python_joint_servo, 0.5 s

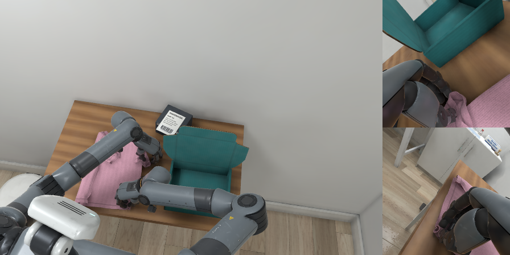R joints 72 50 -96 116 85 -29 -22, 419 27 16, 0 1 -100, -13 99 1, 0, tips 18 43 120, 25 58 123, 6 60 123, -14 58 121. L joints 44 13 -30 68 58 -78 -49, 621 19 17, -2 7 -100, -13 99 7, 17, tips 17 -32 122, 25 -65 124, 6 -67 124, -14 -64 121. Torso joints 636. Base. Camera -121 -246 1323, 58 9 -81, 25 -97 8
right.servo_j([1.264, 0.867, -1.682, 2.025, 1.492, -0.513, -0.392])
right.gripper.move(0.000)
right.move_thumb(0.018, 0.043, 0.120)
right.move_index(0.025, 0.058, 0.123)
right.move_middle(0.006, 0.060, 0.123)
right.move_ring(-0.014, 0.058, 0.121)
left.servo_j([0.767, 0.233, -0.517, 1.191, 1.019, -1.354, -0.854])
left.gripper.move(0.017)
left.move_thumb(0.017, -0.032, 0.122)
left.move_index(0.025, -0.065, 0.124)
left.move_middle(0.006, -0.067, 0.124)
left.move_ring(-0.014, -0.064, 0.121)
torso.move(0.636)
base.move(0.000, 0.000, 0.000)

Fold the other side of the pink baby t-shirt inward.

right.servo_j([1.263, 0.857, -1.682, 2.018, 1.485, -0.514, -0.383])
right.move_thumb(0.020, 0.057, 0.114)
right.move_index(0.024, 0.049, 0.120)
right.move_middle(0.006, 0.055, 0.121)
right.move_ring(-0.014, 0.056, 0.121)
left.servo_j([0.763, 0.238, -0.515, 1.190, 1.022, -1.353, -0.861])
left.gripper.move(0.000)
left.move_thumb(0.020, -0.055, 0.113)
left.move_index(0.024, -0.050, 0.119)
left.move_middle(0.006, -0.057, 0.121)
left.move_ring(-0.014, -0.059, 0.121)
